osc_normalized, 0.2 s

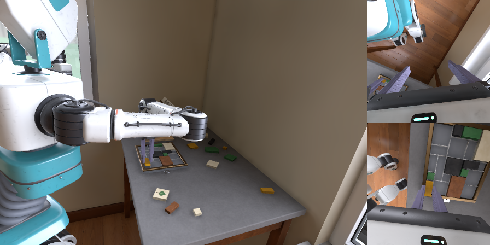R 408 -154 49, 0 0 -100, 81 -59 0, 23. L 260 240 272, 0 0 -100, 0 100 0, 128. Base. Camera -201 -698 548, 80 48 -35, 54 -84 9

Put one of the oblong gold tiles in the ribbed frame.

[0.000, 0.000, -0.046, 0.000, 0.000, 0.000, 0.78, 0.000, 0.000, 0.000, 0.000, 0.000, 0.000, -1.00, 0.000, 0.000, 0.000]
